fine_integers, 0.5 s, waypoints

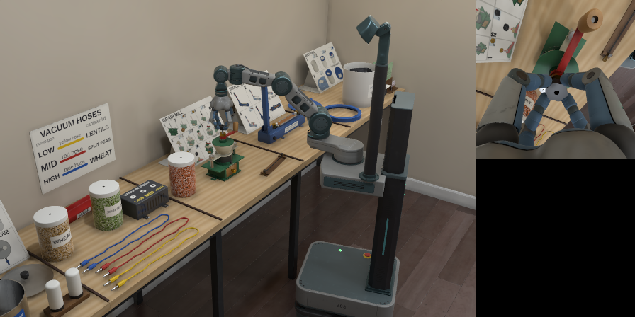R 668 113 264, 0 0 -100, -83 56 0, 30, tips 0 -22 157, 24 0 157, 0 27 157, -25 0 157. Base. Camera -208 2337 1280, 30 -84 -45, -94 -33 -1
66836,11305,26417,-14675,27736,-16,3010,0,-2167,15677,2376,0,15736,0,2743,15719,-2542,0,15683,0,0,0

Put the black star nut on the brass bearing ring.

66869,11367,25921,-14678,27721,-20,1498,0,-999,15139,580,0,14883,0,959,14938,-871,0,14921,-1,0,0
